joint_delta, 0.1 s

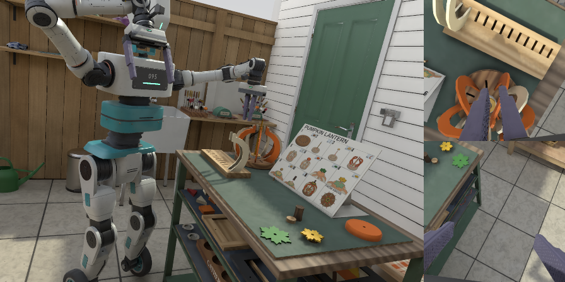R joints 153 51 -112 113 107 -90 66, 441 -252 401, 49 -9 -87, -17 -99 0, 128. L joints 118 61 -101 94 104 -102 -52, 457 360 251, 0 0 -100, -100 -8 0, 16. Torso joints 403. Base. Camera 1191 -903 459, -57 78 -24, 77 61 16

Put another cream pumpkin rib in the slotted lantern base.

R500500500500500500500500 L490459499491511521785500 B500500500
